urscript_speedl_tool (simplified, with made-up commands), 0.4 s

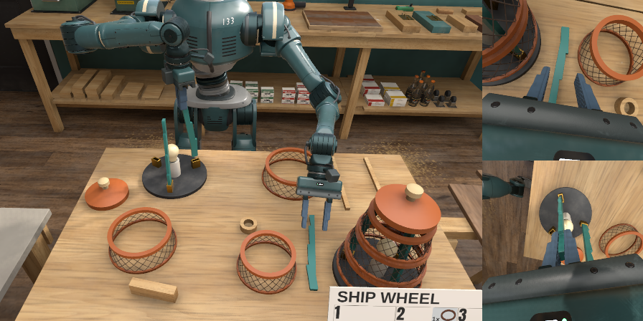R -160 506 874, 0 100 -1, 50 0 -87, 7. L 205 687 583, -9 77 -63, -99 0 14, 42. Base. Camera 766, 1 63 77, 100 -2 0

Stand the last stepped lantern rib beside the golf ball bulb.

right: speedl(in_tool([0.001, 0.005, 0.008, 0.00, 0.00, 0.00]), a=5)
right: rq_move(254)
left: speedl(in_tool([-0.007, -0.001, 0.024, 0.00, 0.00, 0.00]), a=5)
left: rq_move(157)
set_base([0.000, 0.000, 0.000])
